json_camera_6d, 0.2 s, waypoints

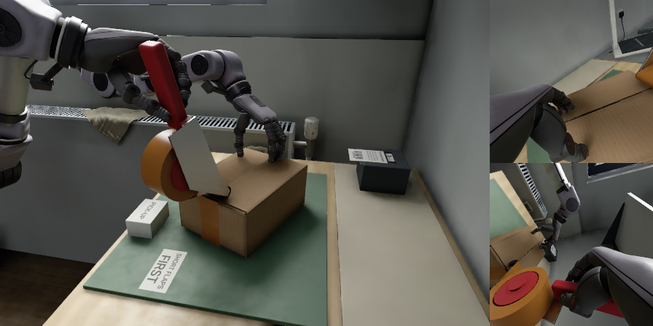R -109 -84 501, 67 74 9, 53 -57 63, 15, tips 17 29 124, 22 60 125, 5 59 125, -12 58 120, -30 58 108. L 25 -23 784, -5 97 22, -88 -15 45, 67, tips 17 -9 125, 25 -91 126, 5 -92 125, -15 -92 121, -37 -92 108. Base. Camera 1182, 0 -90 -44
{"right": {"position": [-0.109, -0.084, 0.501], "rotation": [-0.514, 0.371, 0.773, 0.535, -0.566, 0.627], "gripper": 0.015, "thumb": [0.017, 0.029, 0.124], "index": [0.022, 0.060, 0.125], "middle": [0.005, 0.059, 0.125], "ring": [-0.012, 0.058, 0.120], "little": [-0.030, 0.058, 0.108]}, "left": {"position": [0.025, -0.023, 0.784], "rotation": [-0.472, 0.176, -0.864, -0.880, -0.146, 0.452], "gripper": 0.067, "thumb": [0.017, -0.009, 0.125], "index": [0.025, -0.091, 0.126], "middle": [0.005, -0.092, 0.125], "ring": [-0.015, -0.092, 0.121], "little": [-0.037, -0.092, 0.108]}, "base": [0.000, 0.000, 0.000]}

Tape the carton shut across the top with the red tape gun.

{"right": {"position": [-0.097, -0.103, 0.517], "rotation": [-0.573, 0.418, 0.704, 0.549, -0.441, 0.709], "gripper": 0.001, "thumb": [0.022, 0.068, 0.106], "index": [0.020, 0.039, 0.116], "middle": [0.005, 0.047, 0.119], "ring": [-0.012, 0.055, 0.119], "little": [-0.031, 0.058, 0.108]}, "left": {"position": [0.019, -0.011, 0.790], "rotation": [-0.472, 0.170, -0.865, -0.880, -0.149, 0.451], "gripper": 0.074, "thumb": [0.015, -0.002, 0.124], "index": [0.024, -0.091, 0.126], "middle": [0.005, -0.092, 0.126], "ring": [-0.015, -0.091, 0.122], "little": [-0.037, -0.092, 0.108]}, "base": [0.000, 0.000, 0.000]}
